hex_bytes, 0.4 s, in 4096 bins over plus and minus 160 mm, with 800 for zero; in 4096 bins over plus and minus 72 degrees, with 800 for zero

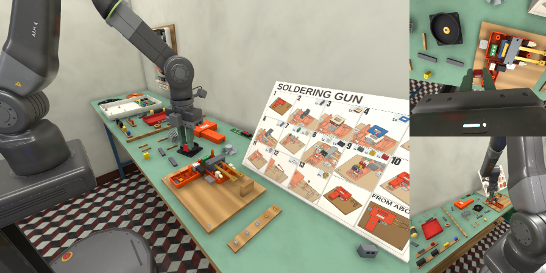R -74 298 524, 0 100 0, 81 0 -59, 21. Base. Camera 402, -3 47 88, 100 5 0

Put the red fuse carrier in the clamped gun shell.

5BB9C59C38067FE97FFFF800800800
